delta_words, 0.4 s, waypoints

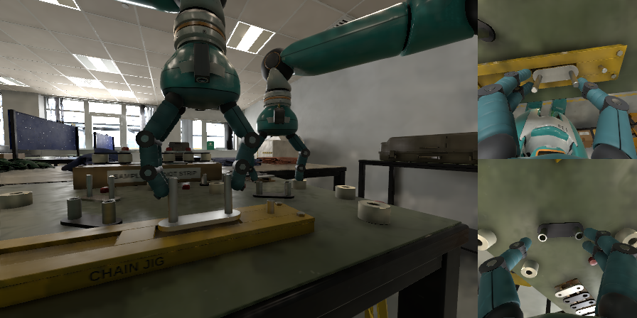R 84 51 379, 0 100 1, -99 0 11, 82, tips 0 -50 145, 12 49 147, -12 49 147. L -40 33 198, 3 100 -5, 98 -2 21, 68, tips 0 39 146, 12 -48 147, -12 -45 147. Base. Camera 103, 0 5 100, 100 0 0

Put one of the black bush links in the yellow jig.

R left 1 down 10 near 2 open 1t500500500i500500500m500500500 L left 2 down 1 near 1 tipnear 1 tipright 1 close 15t500491499i500500500m500513499
